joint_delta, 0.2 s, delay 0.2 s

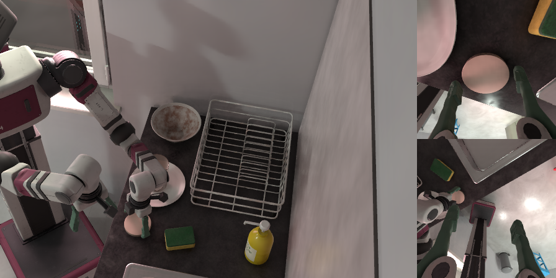R joints 95 -3 28 -160 115 -150, 526 57 341, 0 0 -100, 0 -100 0, 100. L joints 22 22 81 -151 102 -85, 439 225 25, -1 -12 -99, 100 0 -1, 100. Torso joints 829. Camera 1255 -162 1594, -49 39 -78, 57 82 6

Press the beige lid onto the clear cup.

R500500499500500500500 L495496485495481491470
